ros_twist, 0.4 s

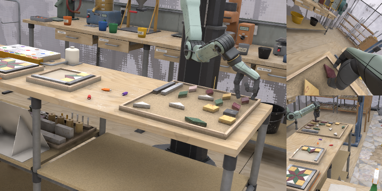R 300 547 47, -2 2 -100, -55 84 3, 26, tips 19 25 149, 19 88 150, 8 52 89, -13 48 80. Base. Camera 1836 1289 535, -71 -63 -31, -68 73 8

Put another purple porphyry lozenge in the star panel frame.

twist: {linear: {x: -0.001, y: -0.001, z: -0.027}, angular: {x: 0.00, y: 0.00, z: 0.00}}
gripper: {position: 0.025}
thumb: {thumb_x: 0.000, thumb_y: 0.000, thumb_z: 0.000}
index: {index_x: 0.000, index_y: 0.000, index_z: 0.000}
middle: {middle_x: 0.000, middle_y: 0.000, middle_z: 0.000}
ring: {ring_x: 0.000, ring_y: 0.000, ring_z: 0.000}
cmd_vel: {linear: {x: 0.000, y: 0.000}, angular: {z: 0.000}}
